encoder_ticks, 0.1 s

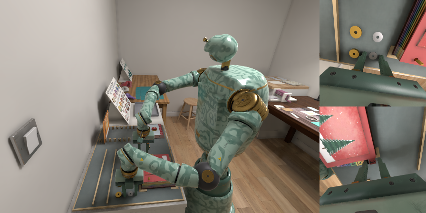R joints 86 -2 -101 70 109 -89 10, 477 63 860, 0 2 -100, 100 1 0, 30. L joints 50 30 -41 77 87 -120 -23, 540 277 821, 0 1 -100, -100 0 0, 36. Torso joints 327. Base. Camera 504 763 1462, -13 -90 -42, -99 13 5
3024,2025,903,2840,3289,1030,2157,30,2615,2392,1586,2923,3037,686,1785,36,327,0,0,2048

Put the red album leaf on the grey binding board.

3017,2023,900,2836,3279,1036,2153,30,2616,2395,1586,2929,3045,678,1792,36,327,0,0,2048
